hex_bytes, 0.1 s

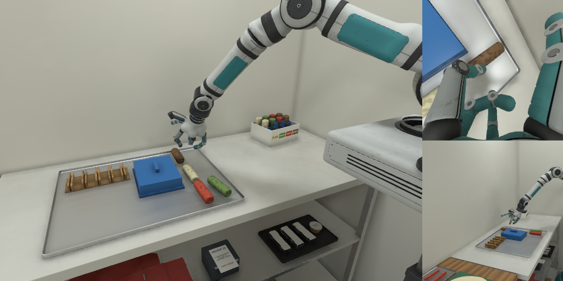R -96 428 979, -28 86 42, 89 7 45, 106, tips 0 -33 147, 111 -36 130, 69 95 129, -19 26 147, 20 6 93. Base. Camera 1375, 0 39 92, 100 0 0

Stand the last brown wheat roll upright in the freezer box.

7D57CB851800800800548800800800800800800800800800800800800800800800800800800
